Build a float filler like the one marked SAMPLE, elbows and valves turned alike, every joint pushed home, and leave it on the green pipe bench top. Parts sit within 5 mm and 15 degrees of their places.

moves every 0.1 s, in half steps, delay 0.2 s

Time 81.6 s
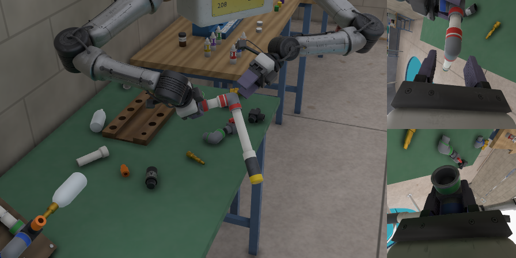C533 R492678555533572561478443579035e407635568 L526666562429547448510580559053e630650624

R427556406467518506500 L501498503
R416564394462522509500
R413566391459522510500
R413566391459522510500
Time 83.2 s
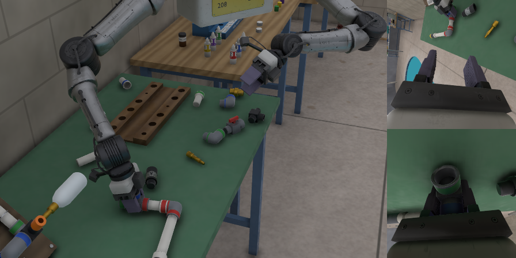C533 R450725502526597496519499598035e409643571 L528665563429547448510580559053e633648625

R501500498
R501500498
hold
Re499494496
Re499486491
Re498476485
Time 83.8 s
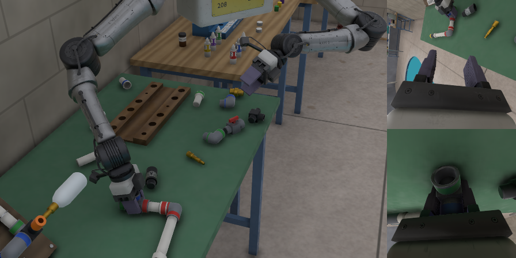C533 R449725502526597495519500598035e409644571 L528665563429547448510580559053e633648625

Re499474483
Re501476484
Re502480486
Re503478484
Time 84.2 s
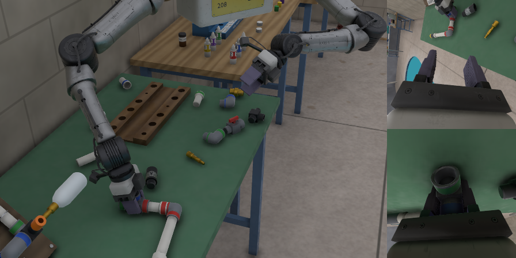C533 R449725502526597495519500598035e409639569 L528665563429547448510580559053e633649625

Re503478484
Re502478486
Re504480487
hold
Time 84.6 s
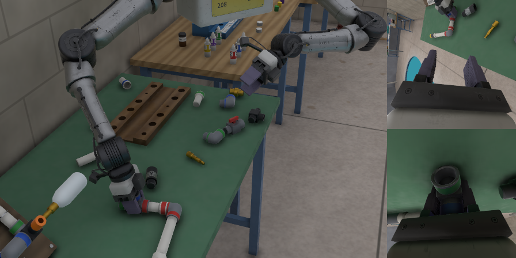C533 R449725502526597495519500598035e409635566 L528665563429547448510580559053e633648625

hold
hold
hold
R500502500500500500519
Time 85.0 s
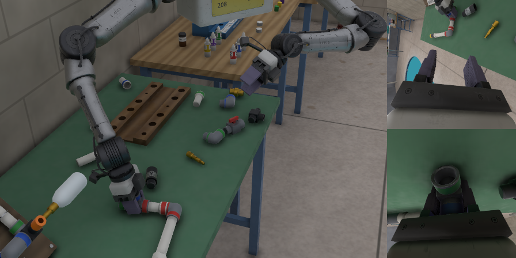C533 R449725502525597495519500598035e410632564 L528665563429547448510580559053e633648625

hold
hold
hold
hold
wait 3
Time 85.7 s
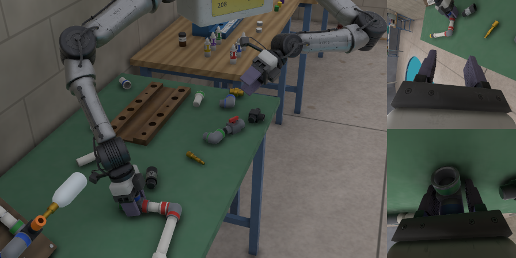C533 R449726502526597495519500598053e410632564 L528665563429547448510580559053e633648625

R500498500
R500488500
R497474501
R496456501
R496442501
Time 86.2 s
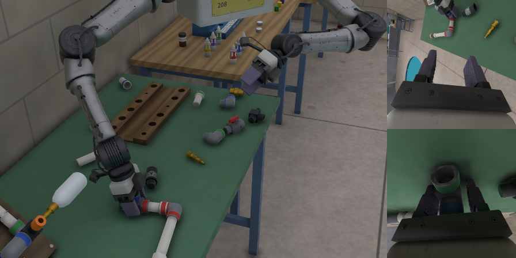C533 R449724502526597495519500598054e410632564 L528665563429547448510580559053e633648625

R505432506500496500500
R519426512498488499500
R547418523497476501500
R573412533497468501500
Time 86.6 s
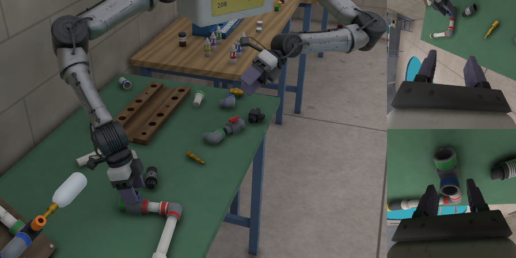C533 R450712503526597495518500598054e405626566 L528665563429547448510580559053e633648625

R592410541497462503500
R597410545495458503500
R603414547494454505500e514488481
R606422548494454505500e526494470
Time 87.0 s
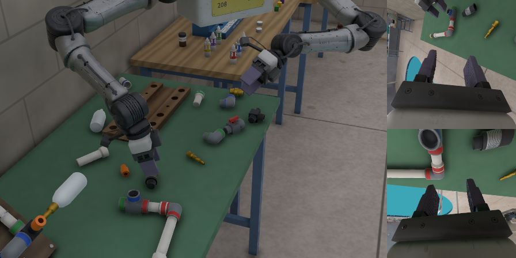C533 R465694510525597498494503600054e402619568 L528665563429547448510580559053e633648625

R612426550495452503500
R614434550497450503500
R615442553496450505500
R619448554494448505500
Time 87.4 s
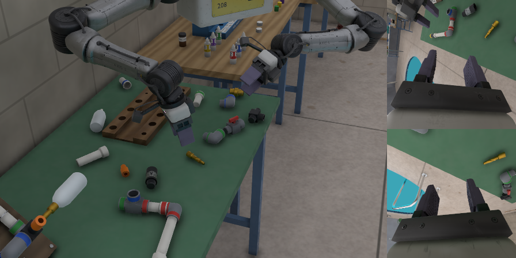C533 R486678520522598502462507592054e407618563 L528665563429547448510580559053e633649625

R619460554494448505500
R614470552494450505500e593512443
R592480541495460503500
R562488528497474501500
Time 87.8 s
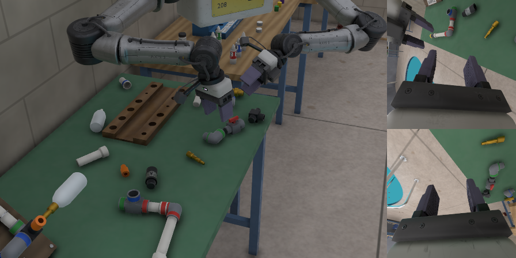C533 R511668532517598505431508572054e421622552 L528665563429547448510580559053e633648625

R529496513500486500500
R509500505500496500500
hold
hold
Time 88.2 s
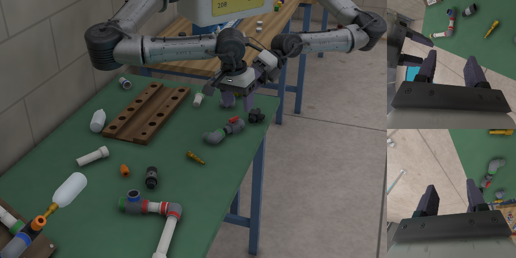C533 R522666537515599506419509559054e434623545 L528665563429547448510580559053e633648625

B499501499
B495507490
B487516474
B478526457
B469534443
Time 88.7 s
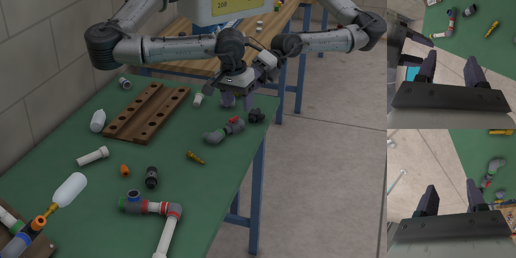C533 R521666537515599505420509560054e434623547 L527665563428547448510580559053e633648625

B462540433
B458541428
B456538429
B458533433
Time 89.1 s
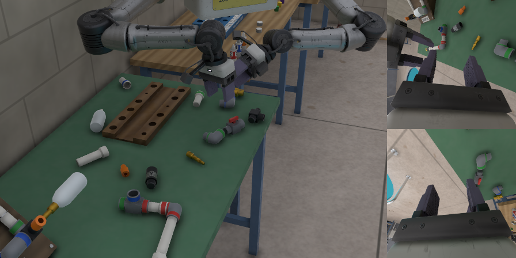C533 R508666555515599503430509571054e423623577 L518665579422547460519580557053e631648625

B463526443
B472518457
B483510474
hold
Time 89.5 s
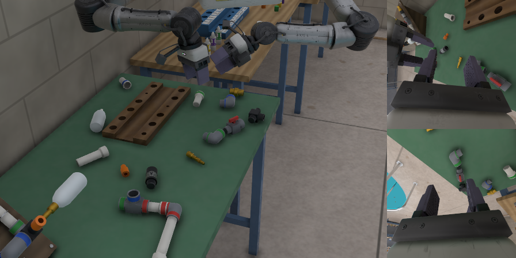C533 R492666582516599500445509583054e413623619 L507665604415547475530580552053e627648626

hold
hold
hold
hold
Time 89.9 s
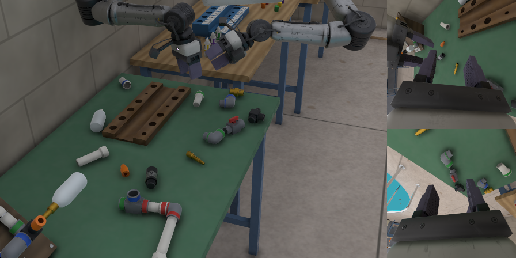C533 R488666588516599499449509585054e411623629 L504665609414547479532580551053e625648627

R500500500
hold
hold
hold
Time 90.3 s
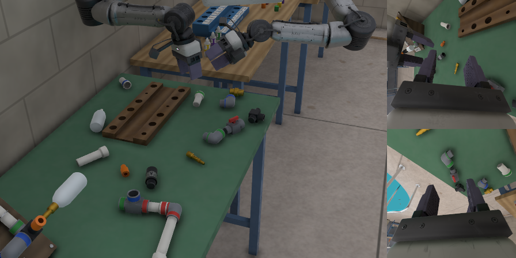C533 R489666587516599500449509585054e411623629 L504665609414547479532580551053e625648626

R510518503499494502506 L520506504499500497500
R523542505499488504500 L545514510497498497500
R543576509500480508500 L580526519495496494500
R555598513499474510500 L605536525494496492500
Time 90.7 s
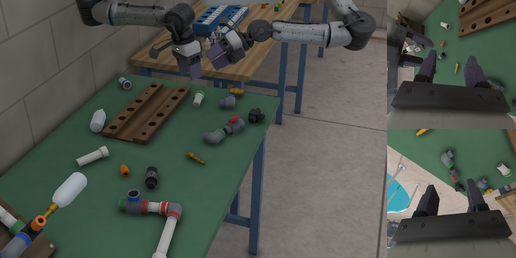C533 R489667587515599499448509585054e411624629 L505665609415548479532580551053e626648627

R562612515498468512500 L621540528492496491500
R562616515496466511500e565552468 L625540529490496491500
R562614515497468510500 L623540530493498489500
R557608514497470510500 L615538528493498489500
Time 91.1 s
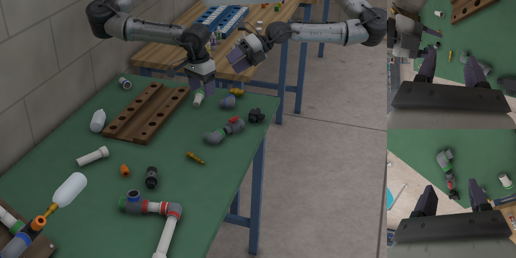C533 R499685590509600501433505574060e421633623 L525672614418551474535581548053e644649637

R547584511498476508500 L590530520494498492500
R531558508498484506500 L562520515
R514528502499492504500 L529510507499498497500
hold
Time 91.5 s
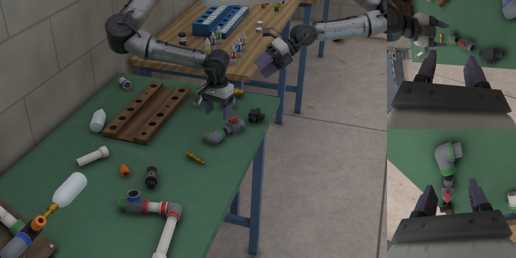C533 R511707593502600500419501558060e434644618 L548679620422555470539581544053e663644652

hold
hold
R500500500
hold
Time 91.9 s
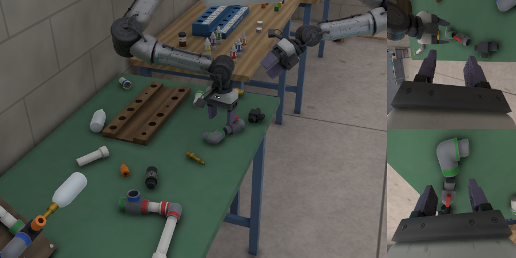C533 R513711593500600500417500555060e437646618 L552680621423555469540580544053e666643656

R498510499
R498526499500498500500
R500542500
R502550501500498500500
R500550500500498500500
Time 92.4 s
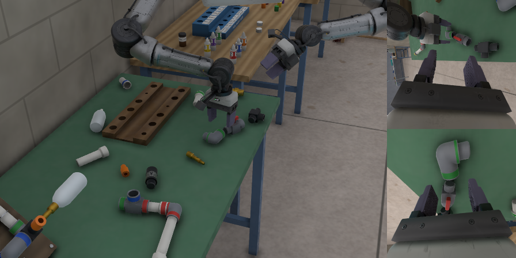C533 R513714593500600500416500555060e437647618 L552680620423555469540580544053e666643656

R497544501e510514503
R500534500
R501524498
R500518500500500500460
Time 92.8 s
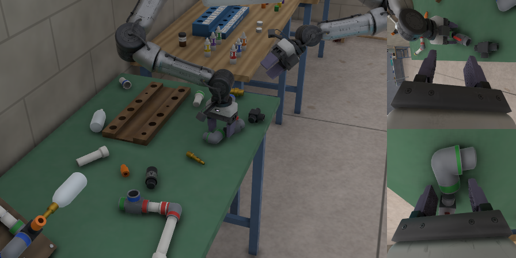C533 R512724593500600500416500554060e440651620 L552680621423555469540580544053e666643655

R497510501500500500460
R500504500500500500460
R500500500500500500460
R500500500500500500460
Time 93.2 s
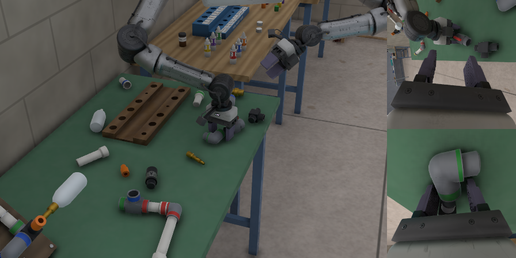C533 R512727593500600500416500554050e441653620 L552680621423555469540580544053e666643655

R500500500500500500464
R500500500
hold
hold
R500488500 L496500499500500500497
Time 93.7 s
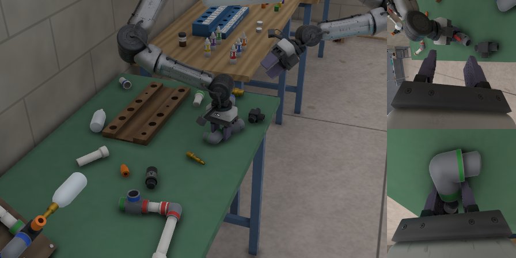C533 R513727593500600500416500554034e441653620 L552680621423555469540580544053e666643655

R500474500 L490502499
R498454499 L481502500501502498500
R493440502499496497500 L475502500503502497500
R480424510499480489500 L466504500504502495500
R466416523501462477500e423446520 L458506499504504493500
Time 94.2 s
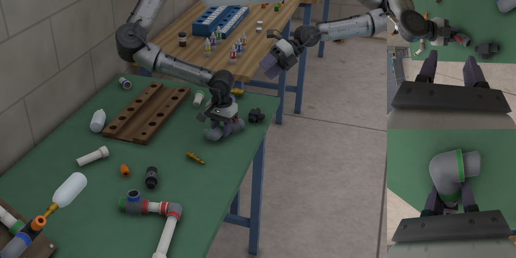C533 R513722593500600500416500554034e439651620 L550681620423556469540580544050e664644654

R450414539501444465500 L450506499504504493500
R447416548501430456500 L446506498507504492500
R461430559500422452500 L448506500507504492500
R476444562500420452500 L449508501504504493500
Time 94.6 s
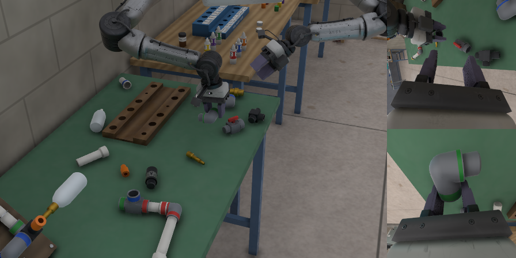C533 R506705597515599501406513532034e425641624 L542682620425560473545577545050e657646647

R499466565500418452500 L456510499504502495500
R515484566500420452500 L461512498504502495500
R533504569501420450500 L468512496
R544518566500424452500 L472512495501502496500
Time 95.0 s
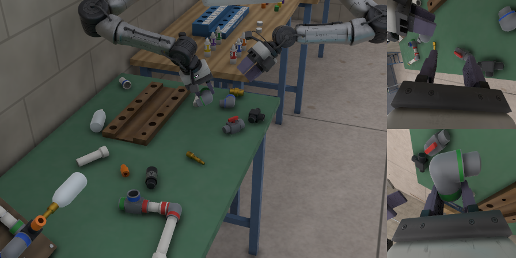C533 R501694610541589518413544480034e410634635 L532683620427564477550573547050e647648639

R546524554499438462500e529538486 L478514497
R536522539498456474500 L482512497
R519512519498478487500 L487512496
L489510496
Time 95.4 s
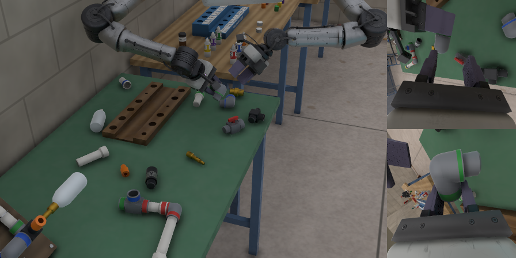C533 R509696623552574543452567444034e412641635 L525686619428567479552571548050e640650635

L492508498
R498500499500500500500
hold
L500500500
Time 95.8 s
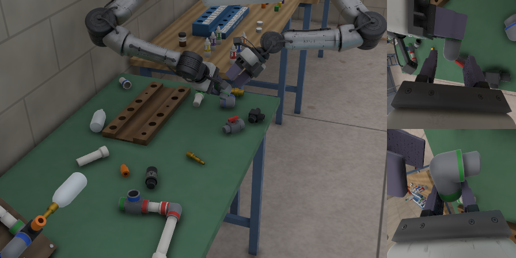C533 R511698625552571548461569439034e415643634 L523688619428567479552571548050e637652635

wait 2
L490510499
L478518495
L469526492
L468528490
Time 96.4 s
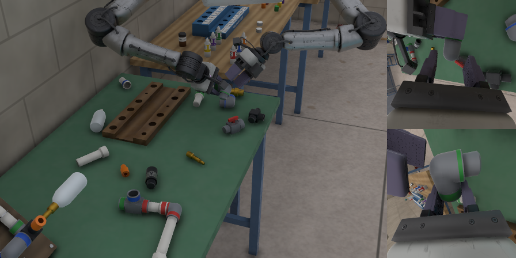C533 R511698625552571548462569439034e414643634 L522689618429567479552571548050e637652635

L473526492
L481520494502500501460
L489512496502500501460
L494506498500500500460
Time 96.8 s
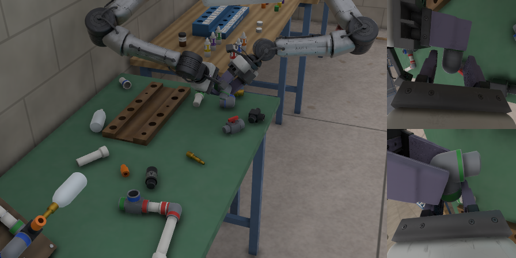C533 R511698625552571548462569439034e414643634 L516694617428567479552571548050e630656634

hold
L500500500500500500460
L500500500500500500465
hold
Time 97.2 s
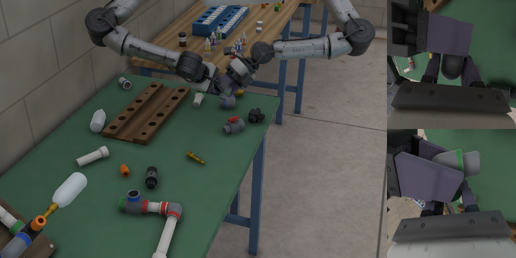C533 R511698625552571548462569439034e414643634 L514696616428567479552571548035e629657634

hold
hold
hold
hold
R500500500500500500519
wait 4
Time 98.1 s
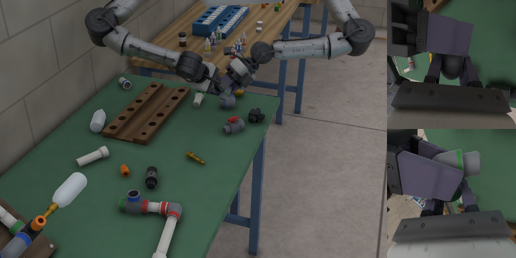C533 R511698625552571548462569439034e414643634 L514696616428567479552571548034e629657634

hold
R497494497
R492486491
R482476484
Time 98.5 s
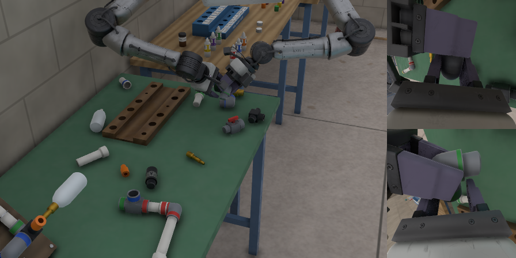C533 R511698625552571548462569439053e414643634 L514696616428567479552571548034e629657634

R472464475
R465456470
R461456471503502503500
R450472486511508512497 L501496503497500501500
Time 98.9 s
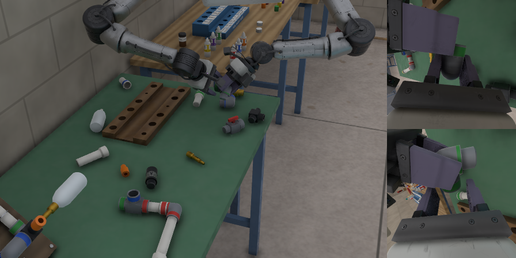C533 R508693622552571548462569439053e412640635 L515696616428567479552571548034e629657634

R434498511525518529500 L504490508495498503500
R423524537536530545500 L505480518490494505500
R426542556543538557500 L508468528485490508500
R443552568545542564500e484492516 L511456537480486510500
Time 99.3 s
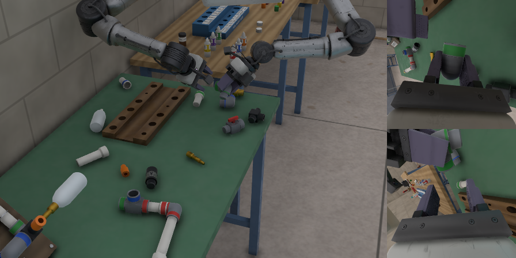C533 R497687620548572550451570447053e407634638 L515695617428566478551572547034e629658634

R468554574544544568500 L514446542475484513500
R495554576538546573500 L516444543474484515500
R522554578534546573500 L513448538477484514500
R537548570528540565500 L511460531480486510500
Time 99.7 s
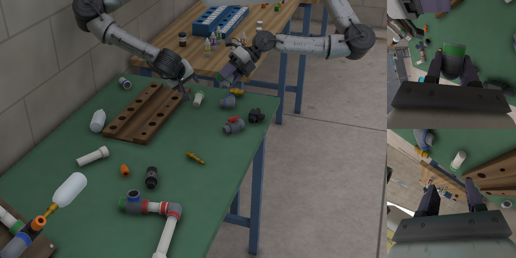C533 R485697632533572561414550487050e404633641 L517687624426557463542581540034e633666643

R538536554520530550500 L508472521485490508500
R526520531511518531500 L505484512
R513508512504508514500
hold
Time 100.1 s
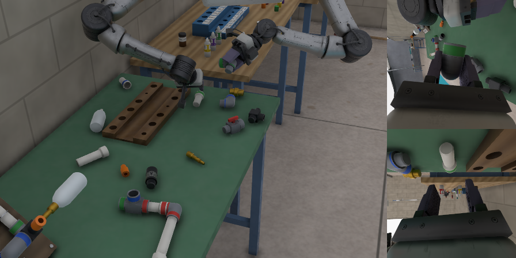C533 R491707647518571568402507519050e411640636 L519678630427545449532589532034e633673652

hold
hold
hold
R501516504
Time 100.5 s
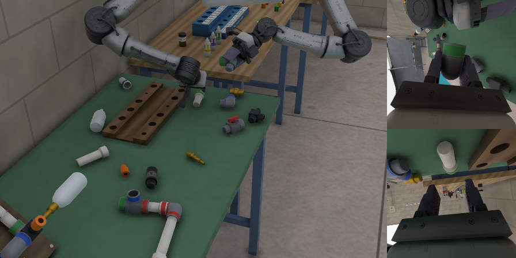C533 R492708648516571569403500522050e413642635 L520677631427544448531590531034e633674653

R501532509
R502546513
R504548514
R504544514
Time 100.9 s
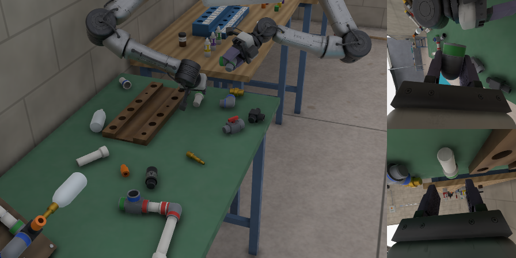C533 R493712650516571569403500522050e413643636 L520677631427544448531590531034e633674653

R503536511e513514498
R501530509
R500522506500500500460
R501514504500500500460 L500500500
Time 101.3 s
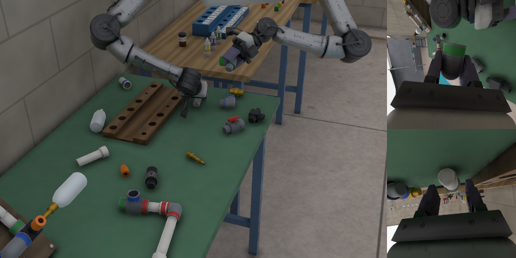C533 R493721652516571569403500522050e416648636 L520677631427544448531590531034e633674653

R501506503500500500460
hold
R501500498500500500460
hold
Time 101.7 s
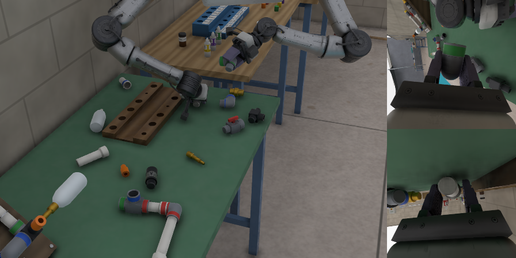C533 R493723653516570569402500522036e417649636 L520677631427544448531590531034e634674653

hold
hold
hold
R500488500 L519504500497500501500
R500474500 L539508497496502501500
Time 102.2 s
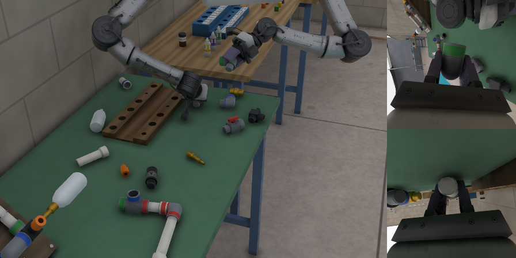C533 R493723653516570569402500522025e417649636 L520677631427544448531590531034e633674653

R500456500 L561520492492504500500
R500446494 L559528485489506501500
R496442467501504496500 L515536478487508500500
R491446436503508490500 L458536472487508500500
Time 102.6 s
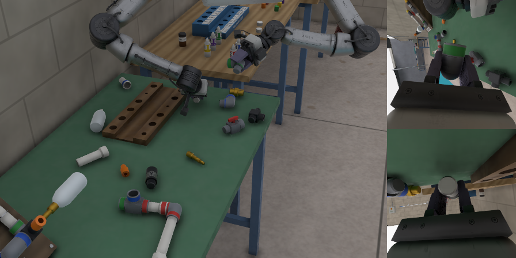C533 R493717653516571569403500522025e416647636 L528680630426542448532591527034e642671657

R484452398506514487500 L407528469487506500500
R481460373507518483500 L385522472491504501500
R484462363506518481500e503480482 L379516477494504500500
R484462363505518478500e512484476 L386512481496504501500
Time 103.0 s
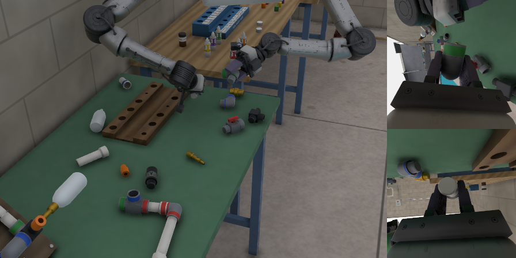C533 R491706638526567569405506529025e412641636 L518686624423537448532593517034e638673656

R484462365506518481500e519490474 L411508484
R487464374506518481500e525496472 L438504489498500499500
R498468411505514485500 L472502495498500499500
R506474456503510490500 L492500500
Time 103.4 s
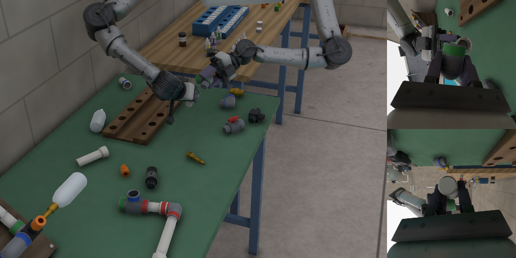C533 R488698609544559568411518542025e414638631 L497689620421535449532594514034e617679650

R510484495
R510492514
R508496515
hold
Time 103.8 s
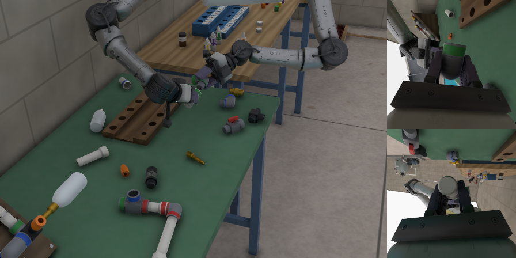C533 R489693601551555566415522547025e417637629 L495689620421534449532594513034e613679649

hold
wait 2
R505498506
R508496513
R509496518
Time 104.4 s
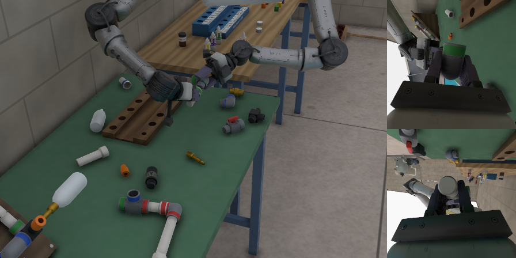C533 R490693603551555566415522547025e416637629 L495689620421534449532594513034e613679649

R510494520
R510494522
R510494522
R509496518 L497502495
